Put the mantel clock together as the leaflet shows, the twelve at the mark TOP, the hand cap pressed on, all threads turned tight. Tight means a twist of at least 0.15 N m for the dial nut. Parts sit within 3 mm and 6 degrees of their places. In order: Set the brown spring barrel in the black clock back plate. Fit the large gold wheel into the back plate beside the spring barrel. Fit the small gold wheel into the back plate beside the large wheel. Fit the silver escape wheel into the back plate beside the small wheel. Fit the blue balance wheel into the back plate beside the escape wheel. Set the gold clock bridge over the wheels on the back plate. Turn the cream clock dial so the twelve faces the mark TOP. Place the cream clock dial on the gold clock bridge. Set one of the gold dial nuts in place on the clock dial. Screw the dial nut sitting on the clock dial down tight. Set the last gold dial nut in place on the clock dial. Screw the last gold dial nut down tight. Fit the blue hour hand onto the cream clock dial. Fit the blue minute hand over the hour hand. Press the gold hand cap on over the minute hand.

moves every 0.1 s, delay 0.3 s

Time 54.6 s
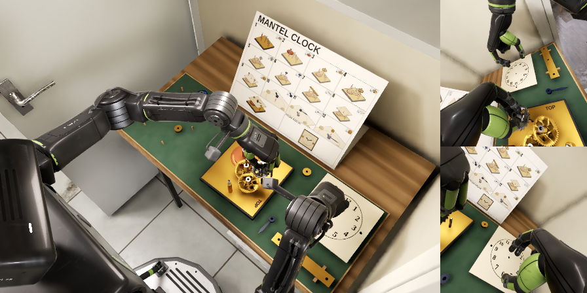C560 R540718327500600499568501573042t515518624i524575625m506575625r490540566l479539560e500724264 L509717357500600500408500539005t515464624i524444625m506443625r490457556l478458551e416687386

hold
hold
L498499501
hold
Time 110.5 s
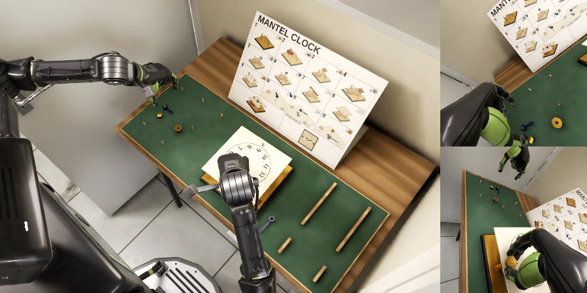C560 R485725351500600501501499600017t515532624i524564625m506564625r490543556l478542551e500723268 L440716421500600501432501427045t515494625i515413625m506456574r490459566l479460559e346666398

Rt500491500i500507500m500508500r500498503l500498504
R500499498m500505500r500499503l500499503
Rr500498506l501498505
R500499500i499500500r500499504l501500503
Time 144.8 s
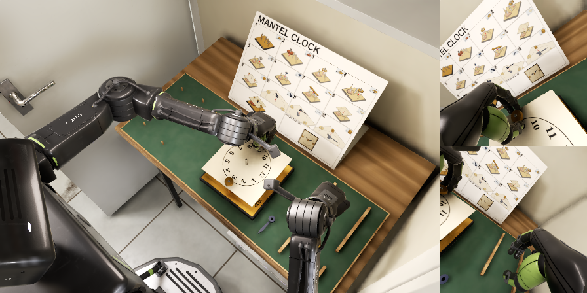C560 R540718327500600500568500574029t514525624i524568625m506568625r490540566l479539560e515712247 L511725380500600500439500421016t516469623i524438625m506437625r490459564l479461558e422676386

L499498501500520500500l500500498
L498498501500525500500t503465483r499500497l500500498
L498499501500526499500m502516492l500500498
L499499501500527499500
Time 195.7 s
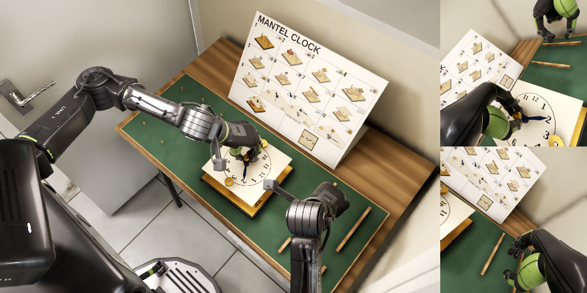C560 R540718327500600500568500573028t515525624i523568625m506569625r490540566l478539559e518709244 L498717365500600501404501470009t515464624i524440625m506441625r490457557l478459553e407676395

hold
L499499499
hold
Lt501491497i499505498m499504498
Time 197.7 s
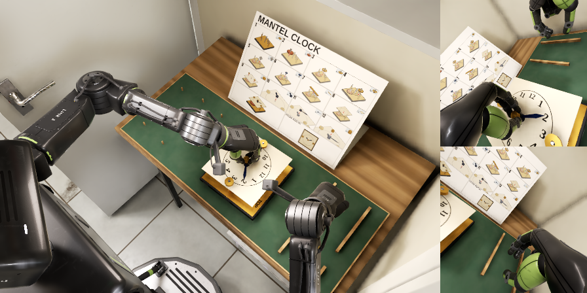C560 R540718327500600500568500573028t515525624i523568625m506569625r490540566l478539559e518709244 L498721365502600501404502471004t515463623i523444624m505444623r490457556l478458551e406678395

L499502500
L499499500
L499496500
L499496500500500500500t503471486i497513494m500512494
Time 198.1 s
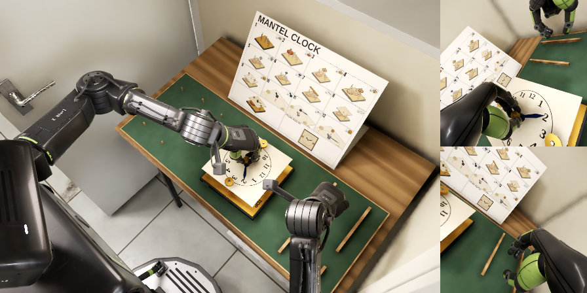C560 R540718327500600500568500573028t515525624i523568625m506569625r490540566l478539559e518709244 L498721365501600500404501471004t515462623i523443624m505443623r490457556l478458551e407678395

hold
hold
Lt503472487
Lt501485495i499507498m501506498
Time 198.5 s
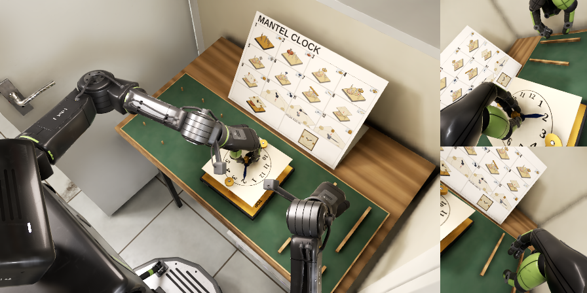C560 R540718327500600500568500573028t515525624i523568625m506569625r490540566l478539559e518709244 L498720365501600500404501471004t515462623i523443624m504443623r490457556l478458551e407678395

Lt500501500i500501500m500501500
L499497500t500502500i500498500m500498500
Lt500503500i500496500m499496500e500496501
Lt500507500i500493500m500492500r500501502l500500501
Lt500508500i500492500m501491501r500500504l500500503
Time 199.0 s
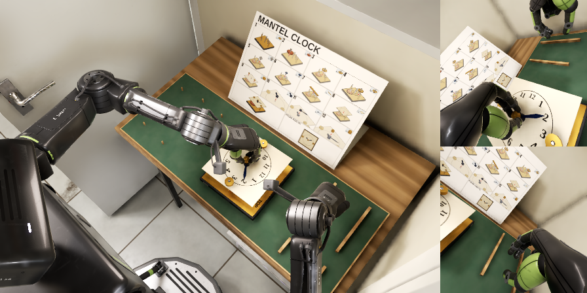C560 R540718327500600500568500573028t515525624i523568625m506569625r490540566l478539559e518709244 L498720365501600500404501471008t516465624i523441625m504442624r490457556l478458551e407678395

Li501496500m502496501r500501504l500501503
Lt500502500m502499501l501502505
L498495500r500503504l501501503
L498487500499500501500r500502504l500500503
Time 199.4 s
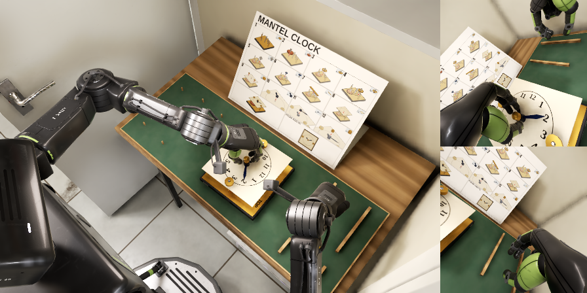C560 R540718327500600500568500573028t515525624i523568625m506569625r490540566l478539559e518709244 L498720365501600500404501471025t515473624i523433625m505433625r490458560l478459554e407677395

L492482507r500501504l500500502
L479484518
L468487527r500500502
L464488532l501500501
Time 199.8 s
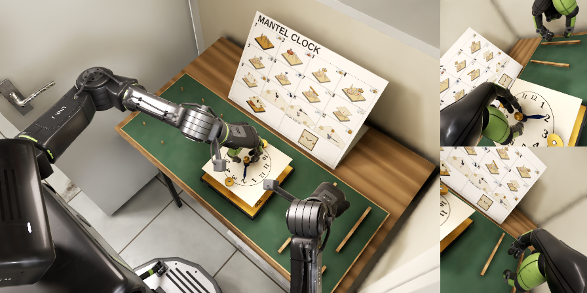C560 R540718327500600500568500573028t515525624i523568625m506569625r490540566l478539559e518709244 L497716366500600500404500471024t515473624i524434625m506434625r490460564l478460558e406675396

L464489532e458491511
L465490530l501501501
L471491525
L481494517
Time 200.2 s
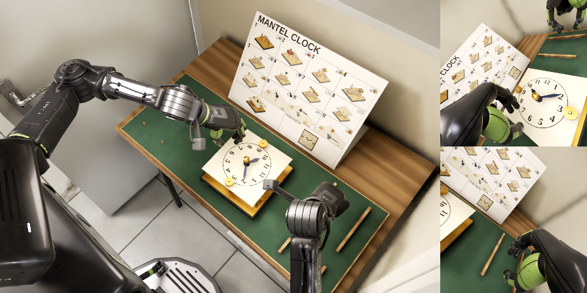C560 R540718327500600500568500574028t515525624i523568625m506569625r490540566l478539559e518709244 L483711379500600500404500471024t515473624i524434625m506434625r490460566l479460559e389672401

L489496509
L495498503
hold
hold
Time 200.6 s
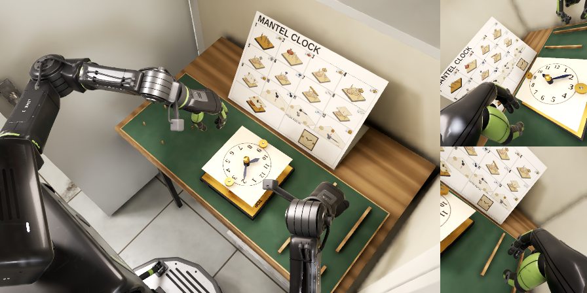C560 R540718327500600500568500573028t515525624i523568625m506569625r490540566l478539559e518709244 L475708387500600500404500471024t515473624i524434625m506434625r490460566l479461560e378670403

hold
hold
hold
hold
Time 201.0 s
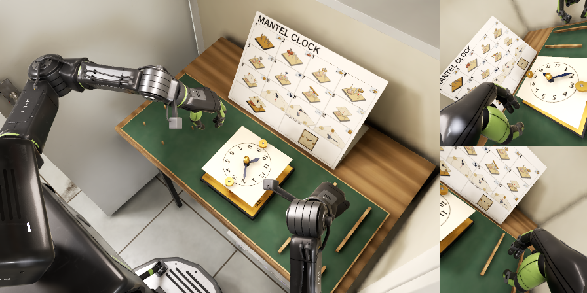C560 R540718327500600500568500573028t515525624i523568625m506569625r490540566l478539559e518709244 L474708387500600500404500471024t515473624i524434625m506434625r490460566l479461560e378670403

hold
hold
hold
hold
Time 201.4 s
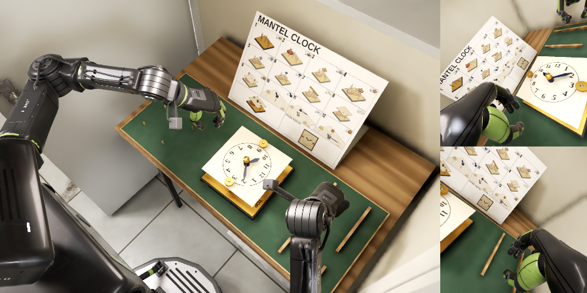C560 R540718327500600500568500573028t515525624i523568625m506569625r490540566l478539559e518709244 L474708387500600500404500471024t515473624i524434625m506434625r490460566l479461560e378670403

done
